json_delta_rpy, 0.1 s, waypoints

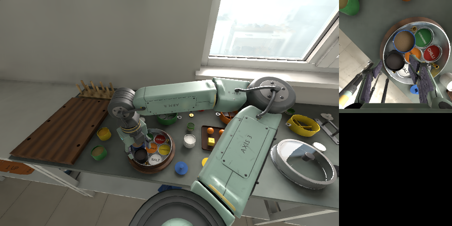R 481 175 81, 0 0 -100, 80 -61 0, 66. Base. Camera 237 12 551, 70 10 -70, 14 -99 0

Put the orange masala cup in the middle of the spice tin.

{"arm": {"position": {"x": 28.0, "y": 26.5, "z": 12.0}, "rotation": {"roll": 0.0, "pitch": 0.0, "yaw": 12.2}, "grip": 0.58}, "base": {"forward": 0.3, "left": -0.1, "turn_left": 0.0}}
